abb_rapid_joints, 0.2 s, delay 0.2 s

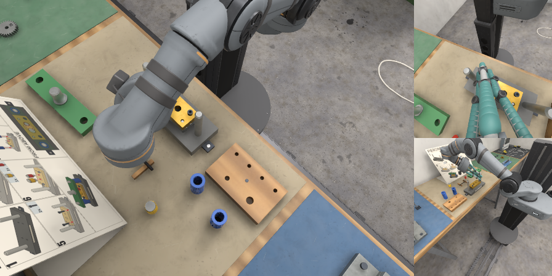R joints 45 39 56 59 -83 142 63, 70 -411 978, -49 62 -61, 49 78 39, 16. Torso joints 716. Base. Camera 405 -645 1564, -24 31 -92, 71 70 5
MoveAbsJ [45.5,39.2,55.8,59.1,-82.8,142.0,62.8], vmax, fine, tool0;
g_MoveTo 16.1;
Set_torso [716.2];
Set_base [0.0,0.0,0.0];

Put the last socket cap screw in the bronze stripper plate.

MoveAbsJ [33.1,56.8,51.9,57.5,-71.5,129.8,66.4], vmax, fine, tool0;
g_MoveTo 13.4;
